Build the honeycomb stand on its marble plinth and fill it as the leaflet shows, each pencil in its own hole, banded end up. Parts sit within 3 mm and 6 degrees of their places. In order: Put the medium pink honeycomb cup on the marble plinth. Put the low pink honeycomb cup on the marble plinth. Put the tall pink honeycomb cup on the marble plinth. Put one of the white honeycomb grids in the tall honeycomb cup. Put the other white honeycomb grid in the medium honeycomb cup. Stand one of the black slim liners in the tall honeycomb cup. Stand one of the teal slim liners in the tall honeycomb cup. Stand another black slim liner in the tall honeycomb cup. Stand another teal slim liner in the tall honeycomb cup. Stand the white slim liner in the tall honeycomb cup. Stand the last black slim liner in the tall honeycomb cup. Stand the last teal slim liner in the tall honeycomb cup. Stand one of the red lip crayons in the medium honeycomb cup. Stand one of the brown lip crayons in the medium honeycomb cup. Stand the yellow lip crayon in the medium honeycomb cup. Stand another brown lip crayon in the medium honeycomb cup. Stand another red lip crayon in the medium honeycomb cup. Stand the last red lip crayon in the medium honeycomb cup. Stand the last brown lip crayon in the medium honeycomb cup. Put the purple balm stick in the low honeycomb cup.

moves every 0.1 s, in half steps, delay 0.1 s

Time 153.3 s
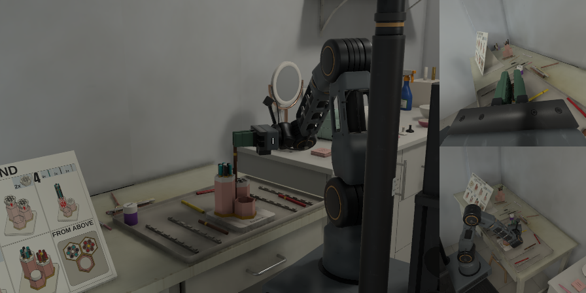C514 R501581573402500479479500598009e563522524

R500564500
R501562498
R500546500
R500528500
R500514500
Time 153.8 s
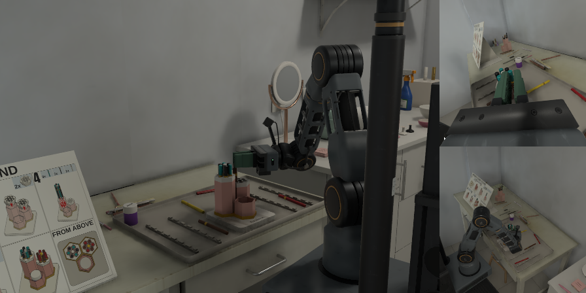C514 R501594573402500480480501598009e561526533

hold
hold
hold
R500500500500500500511
hold
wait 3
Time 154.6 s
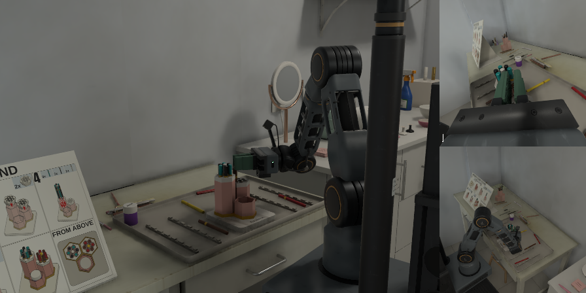C514 R501595573402500480480500598017e561526535

hold
hold
hold
hold
R514492503499500497500
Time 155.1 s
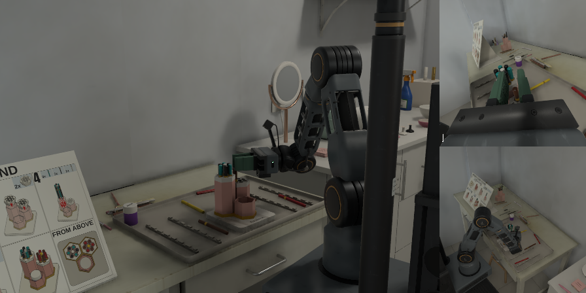C514 R501595573402500480480500598020e561526535

R526486507498502495500
R521486511496508486500
R505490512492514477500
R492490514490518472500
R487492516489518469500
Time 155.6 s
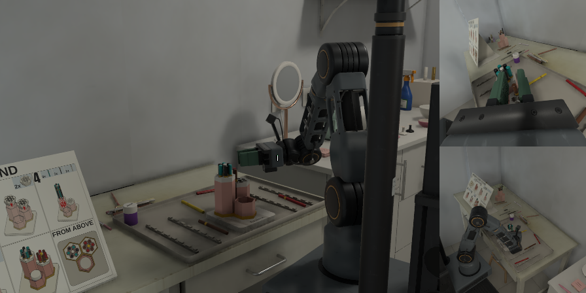C514 R504592575402509485485506599020e564524528

R479492518487518468500
R474494520487518468500
R468496522488518467500
R465496522488520467500
R462496525487520468500
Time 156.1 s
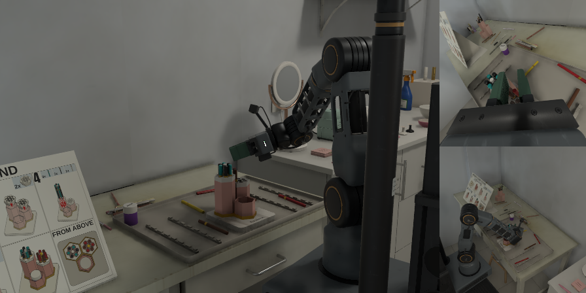C514 R497590581408539500508519598020e564521515

R459500526487518468500
R455504526488518467500
R453506525488520467500
R453508525487520468500
R453512525487520468500
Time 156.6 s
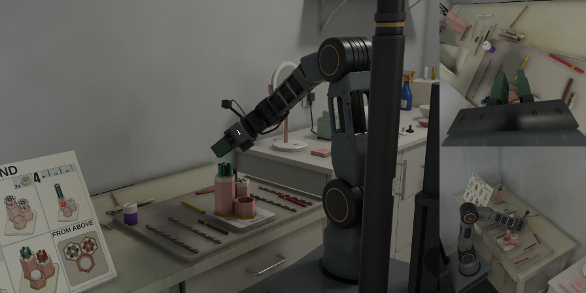C514 R487591587422563508529524593020e561521516

R453516525487520468500
R451518524487520468500
R454524523487518468500
R455530521488518467500
R459534521488520467500
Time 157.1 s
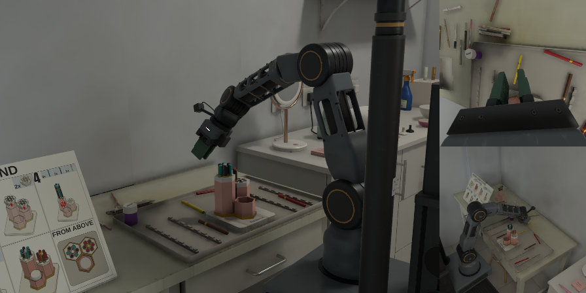C514 R474595593446583511551522583020e551525525

R460538520487520468500
R466544518487520468500
R469552515487520468500
R474558511487520468500
R479562509489518469500
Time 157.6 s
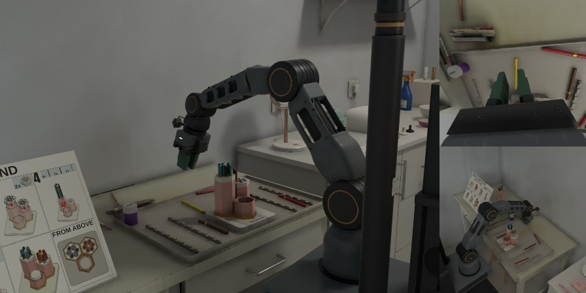C514 R464606598475597507570513570020e534535537

R486572506490516472500
R489576503490514476500
R495568502494508486500
R499552502499502493500
R500526500501500498500
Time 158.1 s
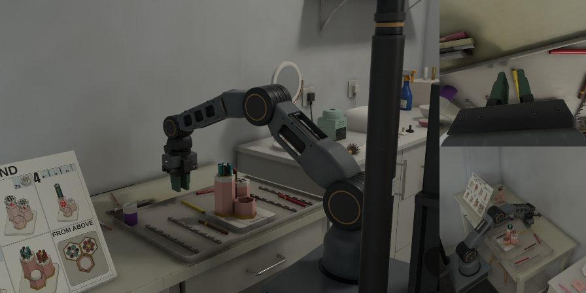C514 R460625599498600500580501560020e522550546

R500508500
hold
hold
R500512500
R500524500
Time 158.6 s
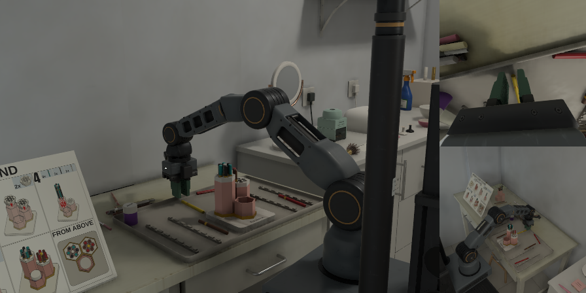C514 R460628599499600500580500560020e521552546

R500528500
R500520500
R500510500
hold
hold
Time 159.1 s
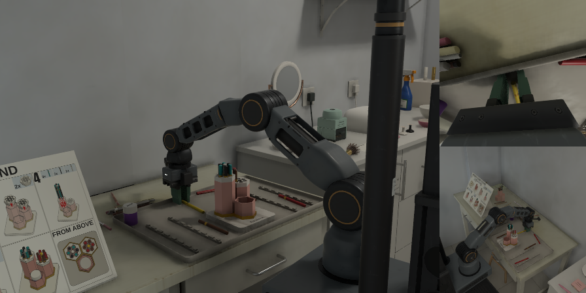C514 R460634599499600500580500560020e520554547

R500500500500500500496
hold
R500500500500500500496
hold
R500500500500500500496
R500500500500500500496
R500500500500500500496
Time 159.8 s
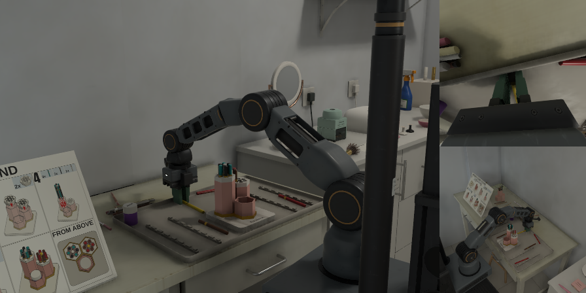C514 R460634599499600500580500560012e520554547

R500498500500500500497
R500498500500500500497
hold
R500498500
R501480498
